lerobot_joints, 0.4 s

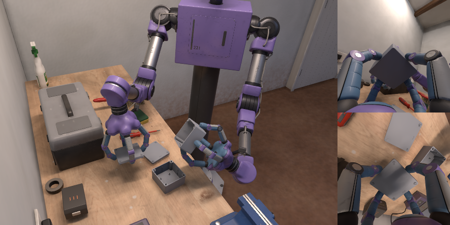R joints 38 5 87 86 -159 44, 677 -251 108, 14 18 -97, 84 51 21, 93, tips 0 -56 178, 57 0 178, 0 57 178, -56 0 178. L joints 26 -4 59 -91 106 -158, 644 -2 205, 7 -81 58, -49 48 73, 93, tips 0 56 178, 57 0 178, 0 -57 178, -56 0 178. Camera 1412 18 887, -79 -12 -60, -19 98 4
{"right_j1.pos": 38.4, "right_j2.pos": 5.3, "right_j3.pos": 86.9, "right_j4.pos": 86.2, "right_j5.pos": -159.0, "right_j6.pos": 43.5, "right_grip.pos": 48, "right_thumb_x.pos": 0.0, "right_thumb_y.pos": -55.7, "right_thumb_z.pos": 178.1, "right_index_x.pos": 56.5, "right_index_y.pos": 0.0, "right_index_z.pos": 177.8, "right_middle_x.pos": -0.1, "right_middle_y.pos": 56.9, "right_middle_z.pos": 177.9, "right_ring_x.pos": -56.1, "right_ring_y.pos": -0.2, "right_ring_z.pos": 178.1, "left_j1.pos": 26.2, "left_j2.pos": -4.2, "left_j3.pos": 58.6, "left_j4.pos": -91.1, "left_j5.pos": 105.9, "left_j6.pos": -158.2, "left_grip.pos": 48, "left_thumb_x.pos": 0.0, "left_thumb_y.pos": 55.5, "left_thumb_z.pos": 177.8, "left_index_x.pos": 57.1, "left_index_y.pos": 0.2, "left_index_z.pos": 178.0, "left_middle_x.pos": -0.1, "left_middle_y.pos": -57.2, "left_middle_z.pos": 178.1, "left_ring_x.pos": -55.6, "left_ring_y.pos": 0.1, "left_ring_z.pos": 178.0}

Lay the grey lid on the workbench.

{"right_j1.pos": 35.5, "right_j2.pos": 5.2, "right_j3.pos": 83.8, "right_j4.pos": 72.7, "right_j5.pos": -157.1, "right_j6.pos": 35.7, "right_grip.pos": 40, "right_thumb_x.pos": 0.0, "right_thumb_y.pos": -27.7, "right_thumb_z.pos": 168.4, "right_index_x.pos": 16.8, "right_index_y.pos": 0.4, "right_index_z.pos": 162.0, "right_middle_x.pos": -0.3, "right_middle_y.pos": 15.9, "right_middle_z.pos": 161.9, "right_ring_x.pos": -16.8, "right_ring_y.pos": -0.6, "right_ring_z.pos": 163.1, "left_j1.pos": 26.2, "left_j2.pos": -4.2, "left_j3.pos": 58.7, "left_j4.pos": -91.1, "left_j5.pos": 105.9, "left_j6.pos": -158.2, "left_grip.pos": 40, "left_thumb_x.pos": 0.0, "left_thumb_y.pos": 29.4, "left_thumb_z.pos": 168.9, "left_index_x.pos": 16.7, "left_index_y.pos": -0.6, "left_index_z.pos": 163.2, "left_middle_x.pos": 0.9, "left_middle_y.pos": -16.6, "left_middle_z.pos": 163.3, "left_ring_x.pos": -17.2, "left_ring_y.pos": -0.7, "left_ring_z.pos": 163.6}
